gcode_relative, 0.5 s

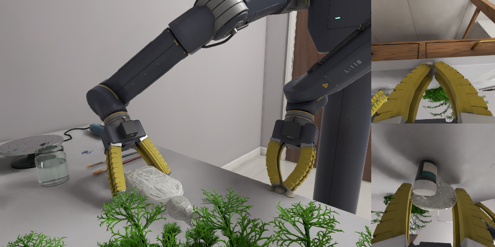R 646 -416 25, 22 60 -77, -94 34 0, 91. L 482 -145 7, 53 -9 -84, 18 98 0, 5. Camera 1001 -91 281, -84 -49 -24, -50 86 -3

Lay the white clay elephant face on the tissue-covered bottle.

T1 G91 G1 X-6.8 Y14.9 Z0.6 A0.0 B0.0 C0.0 S84.3
T2 G91 G1 X1.4 Y-0.2 Z6.9 A0.0 B0.0 C0.0 S0.0
